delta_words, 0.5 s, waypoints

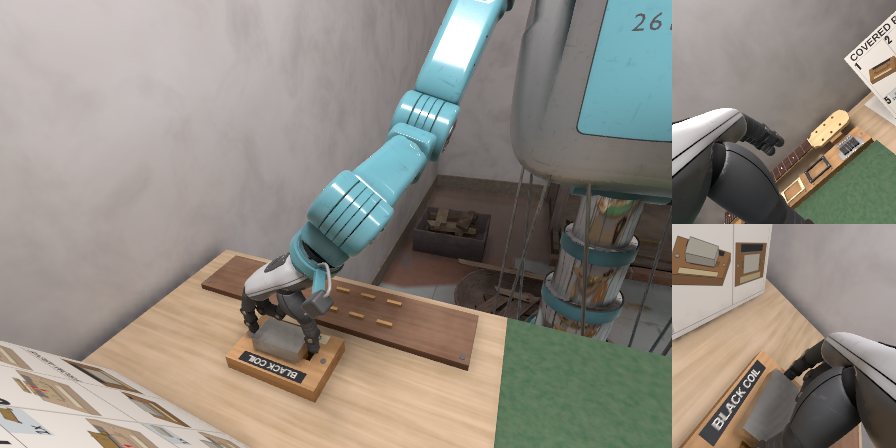R -98 366 361, 0 100 1, -91 0 42, 55, tips 15 -1 125, 15 95 125, 7 43 74. L 295 -4 180, 0 100 0, 45 0 90, 96, tips 15 12 123, 21 -106 124, 4 -106 125. Base. Camera 414, -3 48 87, 100 7 0

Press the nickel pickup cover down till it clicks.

R right 0 close 24t500515500i500484500m500500497 L right 0 B500500500
